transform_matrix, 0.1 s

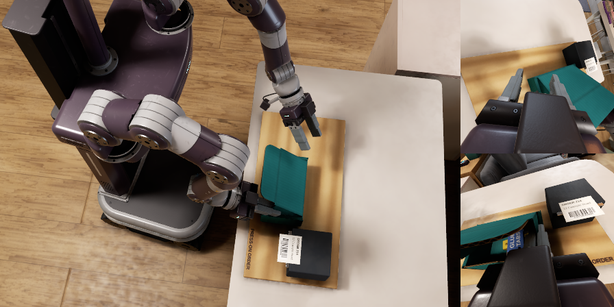R 474 -175 97, 89 14 -44, 14 -99 -3, 7. L 513 36 148, 58 -44 -69, -31 -90 32, 57. Base. Camera 486 -623 1521, -12 37 -92, 95 30 0
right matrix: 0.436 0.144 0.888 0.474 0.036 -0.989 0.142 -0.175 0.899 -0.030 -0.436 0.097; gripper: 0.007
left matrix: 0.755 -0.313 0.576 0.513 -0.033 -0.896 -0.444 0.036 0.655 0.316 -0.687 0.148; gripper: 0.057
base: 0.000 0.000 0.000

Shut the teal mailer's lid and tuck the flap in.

right matrix: 0.435 0.143 0.889 0.474 0.034 -0.989 0.143 -0.175 0.900 -0.032 -0.435 0.097; gripper: 0.000
left matrix: 0.804 -0.386 0.452 0.535 -0.088 -0.830 -0.551 0.021 0.588 0.404 -0.701 0.147; gripper: 0.088
